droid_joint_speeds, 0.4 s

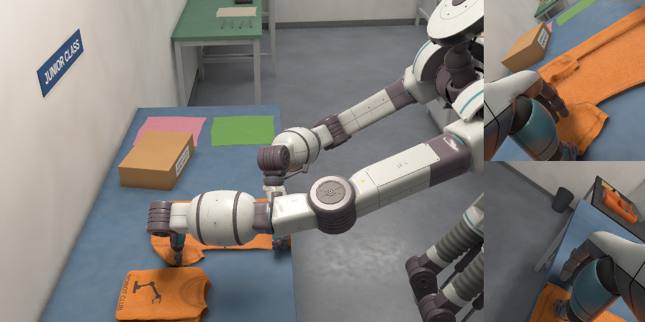R joints 72 22 -58 101 67 -74 -26, 626 113 835, 0 -2 -100, 4 100 -2, 35, tips 22 31 152, 30 87 154, 6 88 154. L joints 97 20 -69 33 108 -73 -80, 940 170 840, 0 -4 -100, -14 99 -4, 46, tips 21 -25 153, 30 -91 155, 6 -91 155. Torso joints 454. Base. Camera 687 1425 1892, 3 -86 -51, -100 -2 -4

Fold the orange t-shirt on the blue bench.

[-0.04, -0.01, -0.02, -0.05, -0.02, 0.04, -0.04, 0.67, 0.000, 0.000, 0.000, 0.000, 0.000, 0.000, 0.000, 0.000, 0.000, -0.03, -0.06, 0.02, -0.13, -0.02, 0.01, -0.08, 0.61, 0.000, 0.000, 0.000, 0.000, 0.000, 0.000, 0.000, 0.000, 0.000, 0.000, 0.000, 0.000, 0.000]
